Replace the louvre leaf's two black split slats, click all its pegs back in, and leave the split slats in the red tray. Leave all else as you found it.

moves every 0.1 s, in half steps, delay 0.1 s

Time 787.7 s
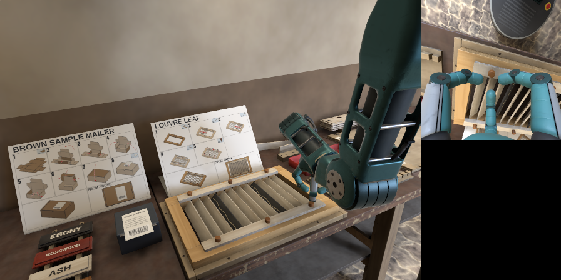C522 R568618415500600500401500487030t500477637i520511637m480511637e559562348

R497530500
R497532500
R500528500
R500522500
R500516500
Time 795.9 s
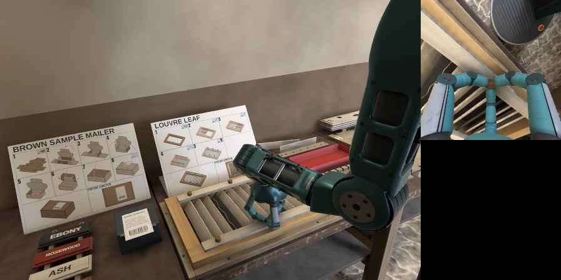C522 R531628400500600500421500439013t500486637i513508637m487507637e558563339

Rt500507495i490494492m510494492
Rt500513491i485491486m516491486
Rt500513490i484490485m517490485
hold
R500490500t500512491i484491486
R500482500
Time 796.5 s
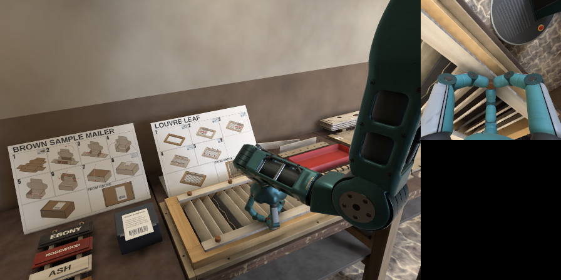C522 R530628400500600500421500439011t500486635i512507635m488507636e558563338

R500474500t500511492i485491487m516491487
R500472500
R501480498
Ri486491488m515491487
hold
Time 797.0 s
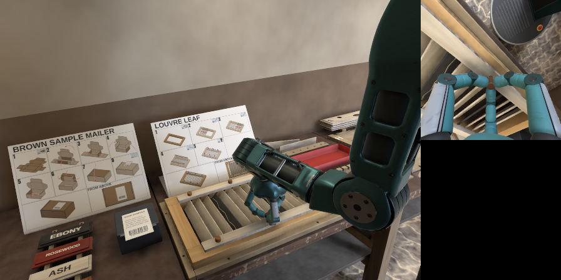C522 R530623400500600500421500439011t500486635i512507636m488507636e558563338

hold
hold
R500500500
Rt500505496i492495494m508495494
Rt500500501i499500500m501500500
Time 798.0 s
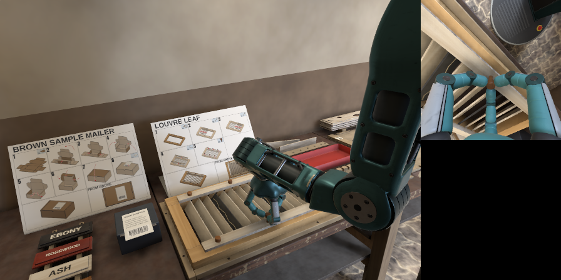C522 R531623400500600500421500439016t500484636i514508636m486508636e558563338

Rt500497500m497502500
Rt500498500i502501500m498501500
hold
R500496500
R500488500t500500501
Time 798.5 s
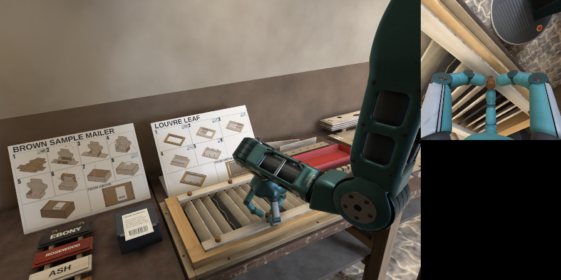C522 R531623400500600500421500439023t500480636i517510636m483510636e558563338

R496478499500498500500
R490468497500494500500
R471464489500482500500
R443468478500464500500
R417478468500450500500
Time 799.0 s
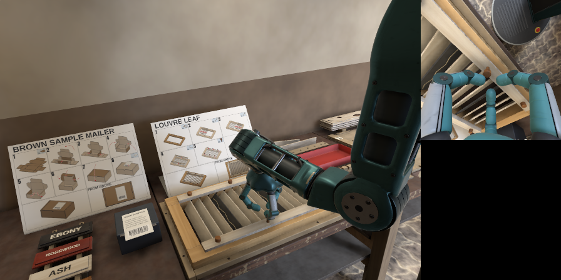C522 R526616399500600500426500433023t500480637i517510636m483510636e558563338

R400490461500440500500
R394504456499436502500
R395518457499436502500
R411532463499446502500m499500501
R433546471499458502500
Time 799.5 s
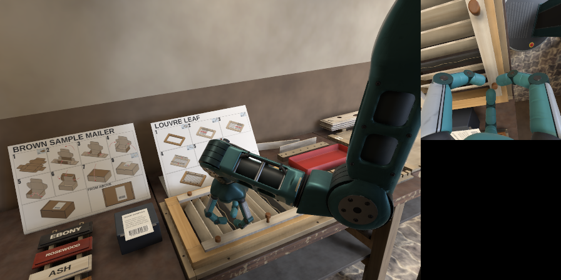C522 R501617388501600500471501404023t500480637i517510636m483510636e554563339

R458548481499474502500
R481542492500488503500
R493532499500496503500
R500522500
R500512500
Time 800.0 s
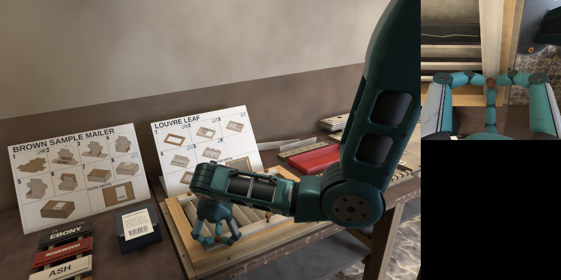C522 R493627385500600500487500401023t500480637i517510636m483510637e551562340

hold
hold
hold
Rt500505500i496498501m504498500
hold
Rt500505500i496498500m504498500
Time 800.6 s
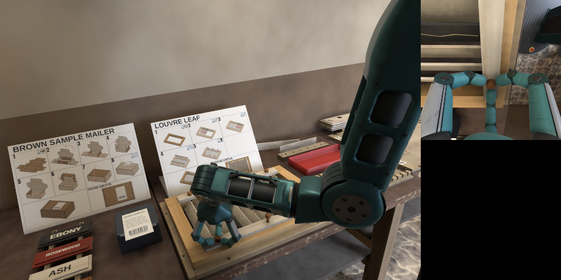C522 R493628385500600500487500401019t500483636i515509636m484509636e551562340

Rt500499500i496497500m504498500
Rt500499500i499500500m501500500
Rt500505497i493496495m507496495
Rt500511493i487492489m513492489
Rt500514490i483490484m517490484
Ri483490486m517490486
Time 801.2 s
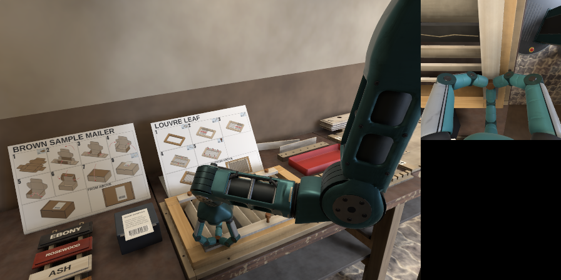C522 R494628385500600500487500401011t500486635i511507635m488507635e551562340

R500498500t500512491
R500490500
R502482501
R502474501t500511492i485492487m515492487
R500472500t500510492
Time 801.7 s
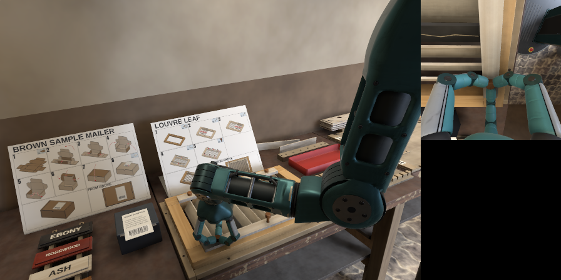C522 R494626385500600500487500401011t500486636i511506636m488507636e551563340

R500478500t500510493i486492488m514492488
hold
hold
hold
hold
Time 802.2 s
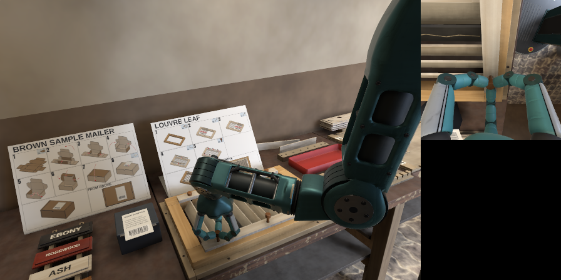C522 R494623385500600500487500401011t500486636i511507636m488507636e551562340

hold
hold
Rt500505497i493496495m508496495
Rt500500501i499500500m501500500
Rt500499500i501500500m499500500
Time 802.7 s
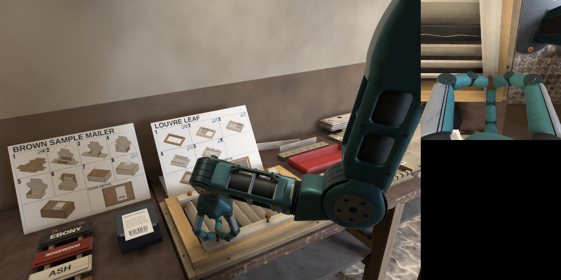C522 R494623385500600500487500401011t500486636i511507636m488507636e551562340

Rt500498499i501501500m499501500
Rt500498499i502501500m498501500
Rt500498499i502501499m498501499
Rt500496500i505503500m496502500
Rt500497501i504502500
hold
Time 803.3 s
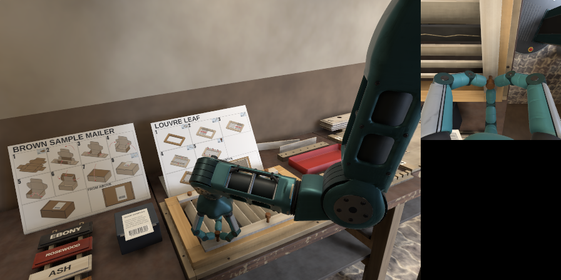C522 R494623385500600500487500401019t500481636i515509636m485509636e551562340

hold
R500496500
R500490500
R499480504
R498472509500498500500
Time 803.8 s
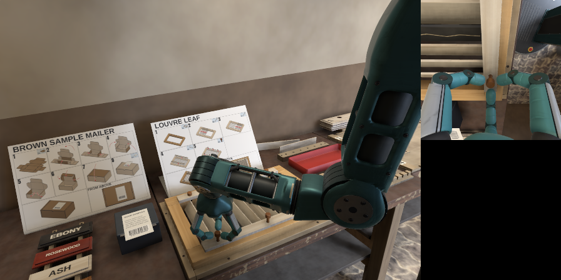C522 R494622385500600500487500401024t500480637i517510636m483510637e551562340

R490468525500494500500
R479474547500486500500
R467482574500480500500
R460488595500476500500
R457490605500472500500
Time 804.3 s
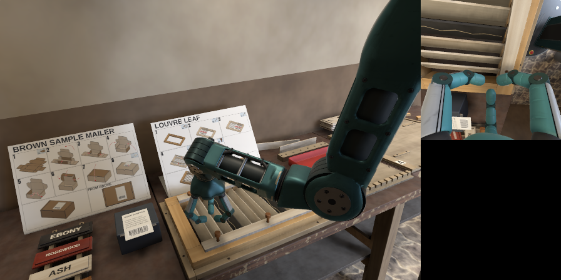C522 R489615397500600500498500400024t500480637i517510636m483510637e546561344

R455492608500470500500
R455492608500470500500
R456492609502472501500
R457492605502472501500
R459492599502472501500
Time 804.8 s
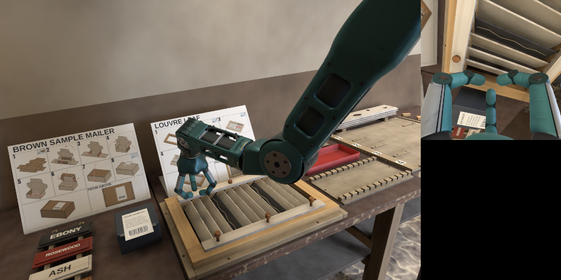C522 R477614424500600499523499403024t500480637i517510636m483510637e531554361

R467492584502478501500
R476494560503484503500
R488496534
R495498512502496501500
hold
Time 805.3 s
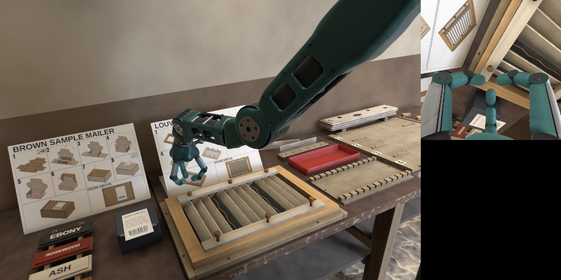C522 R471612441500600500538500407024t500480637i517510636m483510637e522542377

hold
hold
R500506500
R500518500e500518500
R500532500e500536500
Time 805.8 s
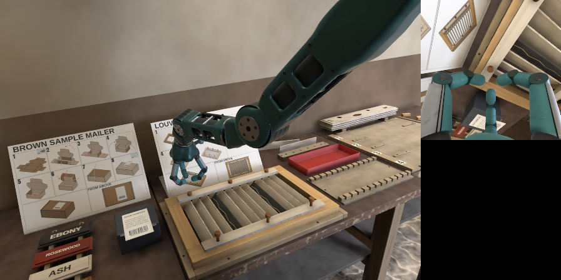C522 R471613441500600500538500408024t500480637i517510636m483510637e522542377

R500542500e500546500
R499538502e500540500
R499526502e500528500
hold
hold
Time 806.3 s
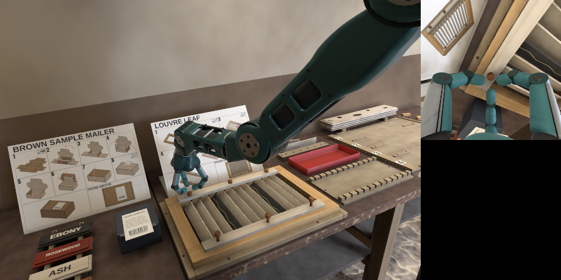C522 R471621441500600500538500408024t500480637i517510636m483510637e522551377

R501500498
hold
hold
R500504500
R500508500
R500514500
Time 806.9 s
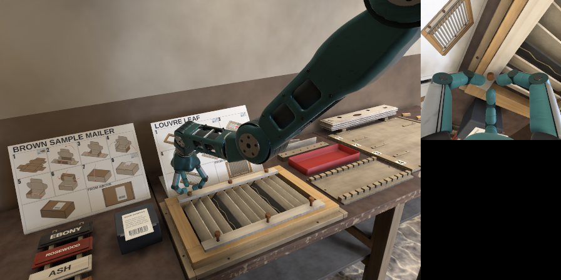C522 R471622441500600500538500408024t500480637i517510636m483510637e522551377

R500520500
R500524500
R500522500
R500516500
R500510500
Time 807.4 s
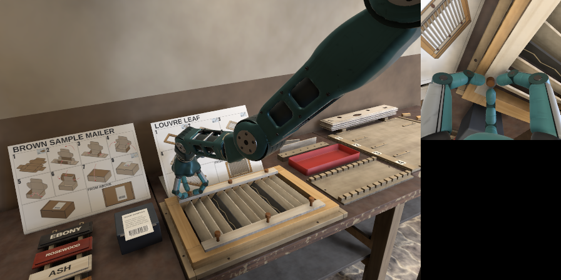C522 R471626441500600500538500408024t500480637i517510636m483510637e520549378

hold
hold
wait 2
Rt500503500i498499500m502499500
Rt500506500i496498500m504498500
hold
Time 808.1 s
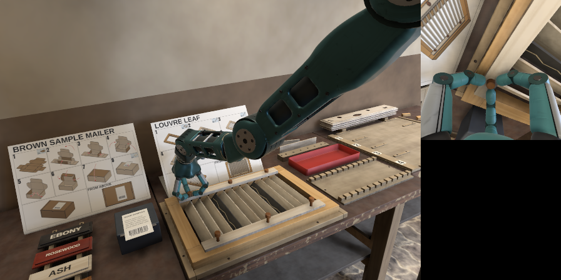C522 R471628441500600500538500408021t500481636i517510636m484510636e520549379

Rt500504500i496498500m504498500
Rt500499500i496498500m504498500
Rt500500499i499500500m501500500
Rt500505496i493496495m506496495
Rt500511492i487492489m513493489
Rt500514490i483490485m517490485
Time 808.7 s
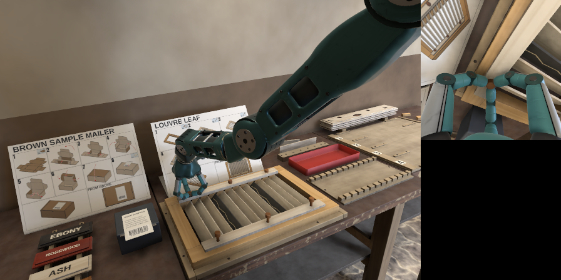C522 R471628441500600500538500408013t500485636i512507636m488507636e520549379

Rt500513491m516491486
R500490500
R500482500
R499474502
R499470502
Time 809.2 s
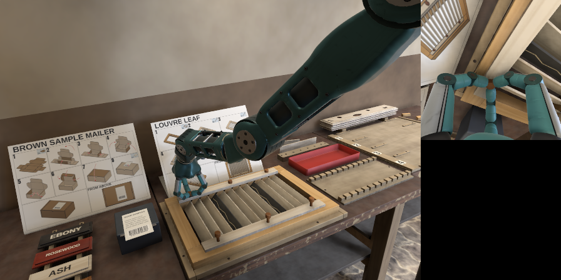C522 R471627441500600500538500408011t500486635i512507636m489507635e521550378

R500474500
Rt500512491i485490486m515491487
hold
hold
hold
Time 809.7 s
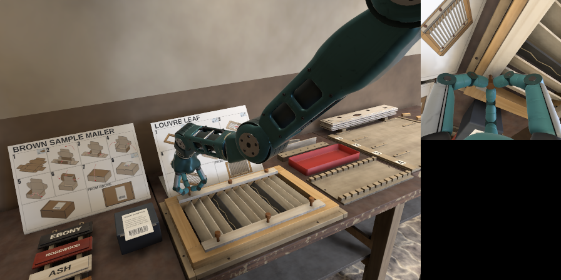C522 R471623441500600500538500408011t500486635i512507636m489507635e521551377

hold
Rt500506496i492495494m508495494
Rt500500501i499500500m501500500
Rt500499500i501500500m499500500
Rt500498500i501501500m498501500
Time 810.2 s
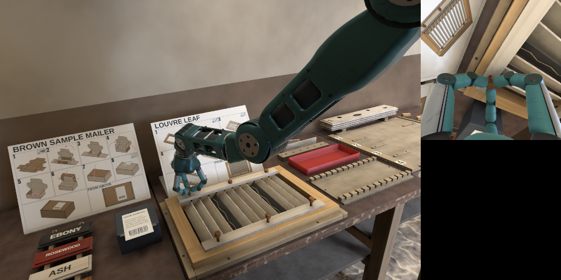C522 R471623441500600500538500408012t500485636i512507636m489507636e521551377

Rt500498499i502501499
Rt500497499i502501499m498501499
Rt500497500i503502500m497502500
Rm497502500
Ri502501501m497502501
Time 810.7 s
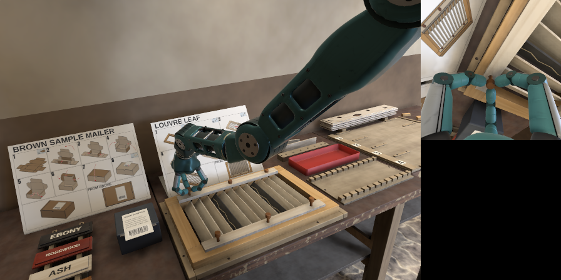C522 R471623441500600500538500408019t500481635i515509635m486508635e521551377

hold
R499498502t500499501
R499492502
R500480500
R500468497
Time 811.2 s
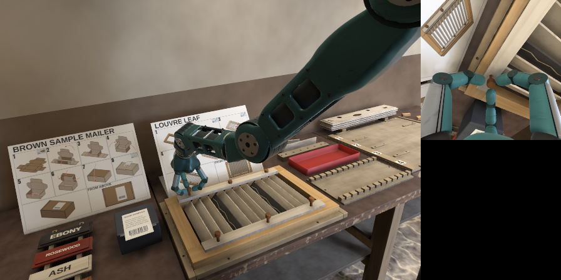C522 R470622441500600500538500408023t500480637i517510636m483510636e521551377

R496456486
R487444471
R480436452
R477428437
R475426427
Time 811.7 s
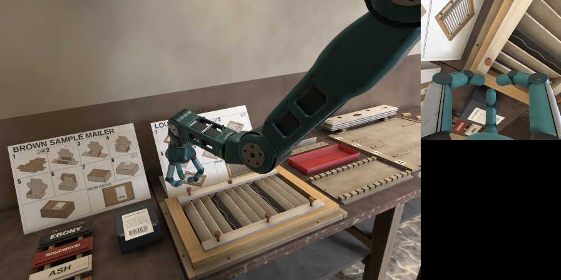C522 R468609434499600501538501408024t500479637i517510636m483510636e522554373

R473424426
R473424426
R473422426
R473422426
R472422424
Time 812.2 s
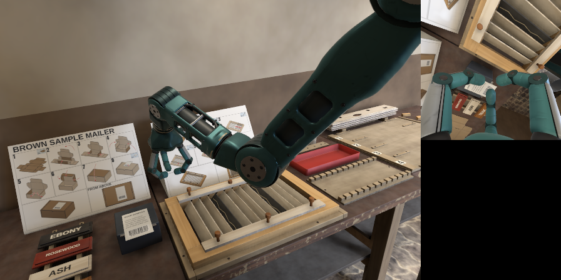C522 R461589415499600501538501408024t500479637i517510636m483510636e520556364

R472422424
R472424427
R474426429
R474430431
R478440442
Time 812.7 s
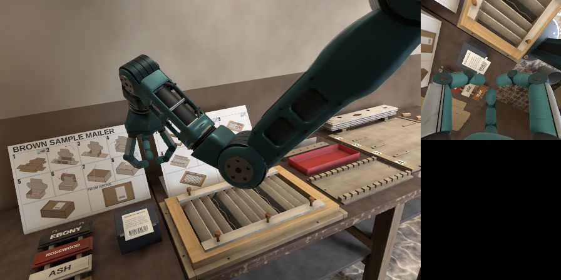C522 R454569396499600501538501408024t500479637i517510636m483510636e511553358

R485458459
R494476476
hold
R500498500
hold
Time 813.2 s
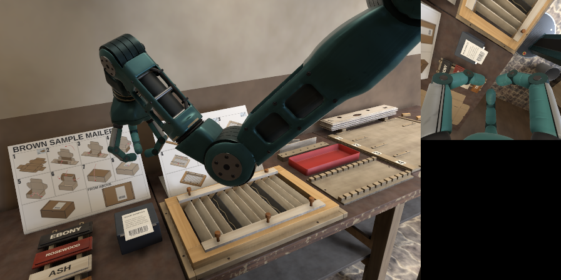C522 R452562388500600500538500408024t500479637i517510636m483510636e504549355

hold
B500500498
B501500491
B501500481
B502500470
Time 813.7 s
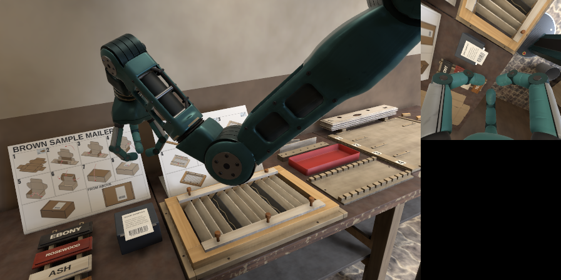C522 R453562390500600500537500407024t500479637i517510636m483510636e505549356

B503500460
R503500503 B504500451
B504500443
B504500436
B505500429
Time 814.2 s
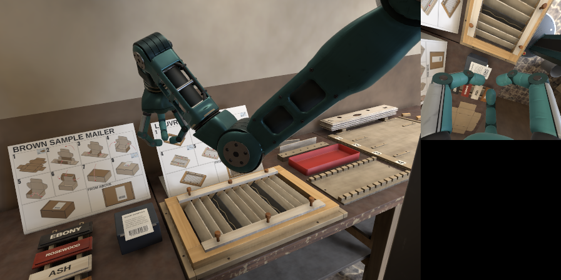C522 R466562409500600500521500402024t500479637i517510636m483510636e511549366

B505500424
R502500501 B506500420
B506499417
B506499415
B506499414
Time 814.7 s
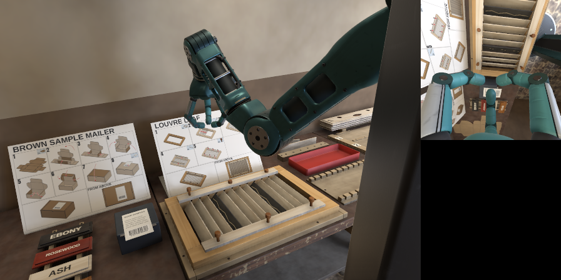C522 R496562435500600500493500400024t500479637i517510636m483510636e527549381

R501498498 B506499415
B506499418
B505499421
B505499426
B504499432
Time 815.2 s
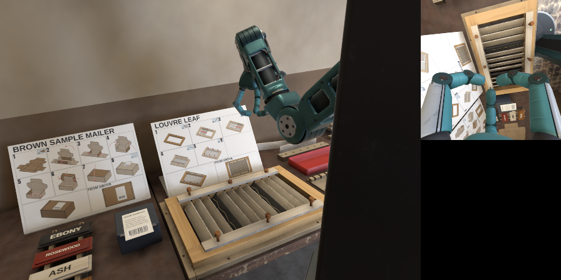C522 R534562453500600500464500407024t500479637i517510636m483510636e548549392

B504499439
B504500446
R498500499 B503500455
B502500465
R497500500 B502500475
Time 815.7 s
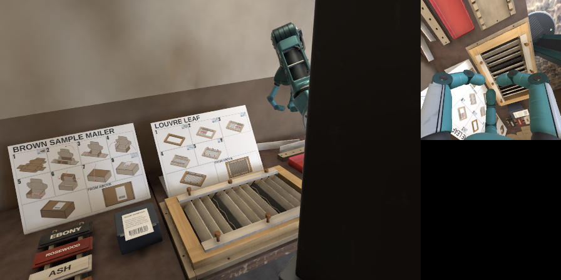C522 R561562458500600500446500416024t500479637i517510636m483510636e564549396

B501500485
R496500499 B502500494
R497500500 B508500502
B518500507
B530500512
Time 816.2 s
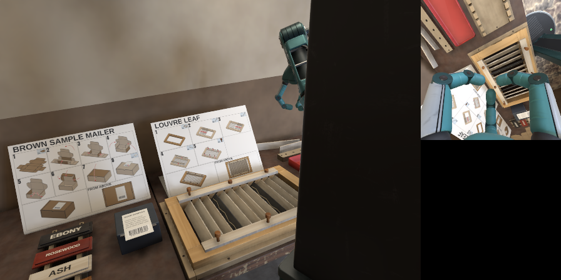C522 R567561459500600500443500417024t500479637i517510636m483510636e568549397

B542500517
B552501521
B559501523
R500502503 B565501524
R497500500500498500500 B569501524
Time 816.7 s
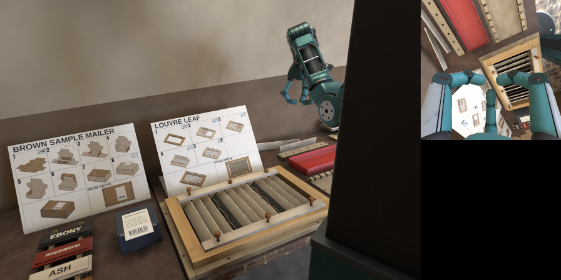C522 R577562476500600500449500414024t500479637i517510636m483510636e580549412

B570502526
B568502525
B565502523
B560501520
B552501518
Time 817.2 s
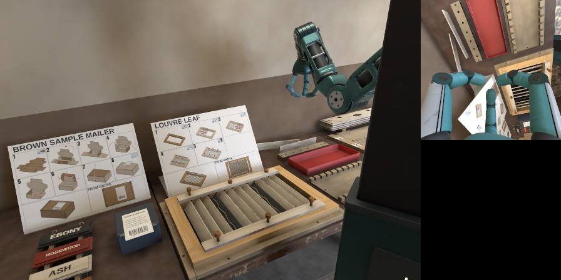C522 R588562502500600500457500410024t500479637i517510636m483510636e597549438

R500498497 B543501515
B533501511
B521500506
R497498495 B509500503
B502500506
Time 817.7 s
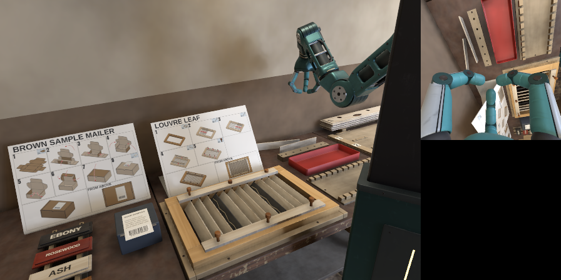C522 R593562515500600500461500408024t500479637i517510636m483510636e606549454

B499500515
B499500527
B500500539
R499502502 B500500550
B500500560
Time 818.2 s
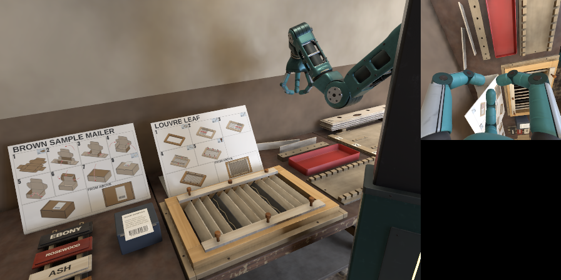C522 R581562512500600500469500405024t500479637i517510636m483510636e601549453

B500500567
R497498497 B500500574
B500500579
B500500582
R500500500 B500500583
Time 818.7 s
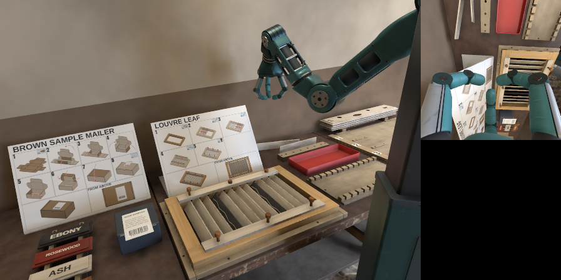C522 R550562498500600500495500400024t500479637i517510636m483510636e585549446

B500500582
B500500581
B500500577
B500500571
B500500563
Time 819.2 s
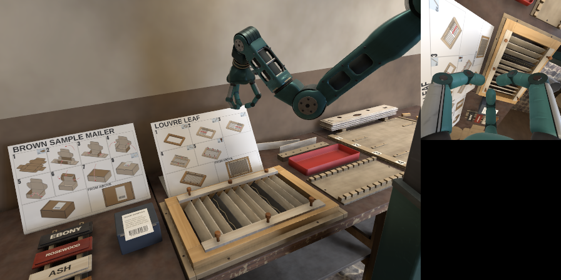C522 R520562473500600500523500403024t500479637i517510636m483510636e568549434

B500500555
B500500545
R502500501 B501500534
R503500503 B500500522
B500500511
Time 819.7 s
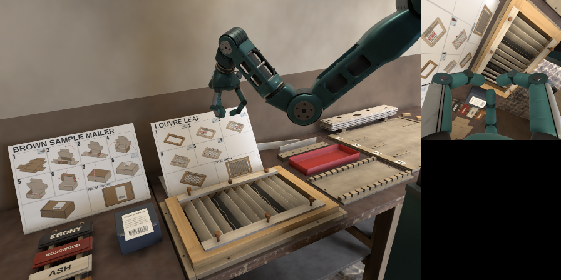C522 R507562455500600500539500408024t500479637i517510636m483510636e560549424

R503500503
hold
hold
hold
hold
R500518500
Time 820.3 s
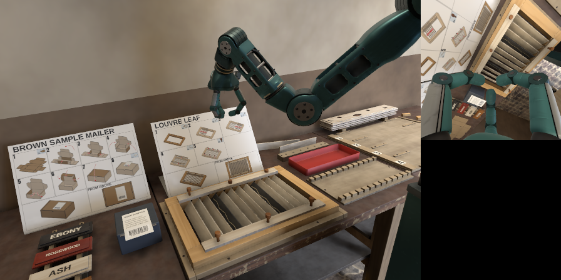C522 R506562455500600500540500408024t500479637i517510636m483510636e560549423

R502538501
R503570503
R503594505500502500500
R503612505
R503616505
